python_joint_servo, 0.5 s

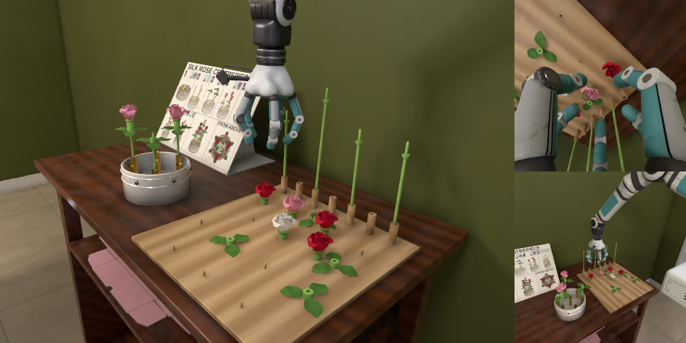R joints -9 57 80 0 44 22, 677 94 186, -1 0 -100, 97 -24 -1, 66, tips 0 -41 147, 39 -13 146, 24 33 146, -24 33 146, -39 -13 146. Torso joints 839. Base. Camera 135 -471 418, 63 69 -37, 75 -66 3
arm.servo_j([-0.149, 0.994, 1.391, 0.005, 0.760, 0.390])
arm.gripper.move(0.066)
arm.move_thumb(0.000, -0.041, 0.147)
arm.move_index(0.039, -0.013, 0.146)
arm.move_middle(0.024, 0.033, 0.146)
arm.move_ring(-0.024, 0.033, 0.146)
arm.move_little(-0.039, -0.013, 0.146)
torso.move(0.839)
base.move(0.000, 0.000, 0.000)

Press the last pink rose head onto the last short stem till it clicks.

arm.servo_j([-0.040, 1.204, 1.236, -0.001, 0.698, 0.294])
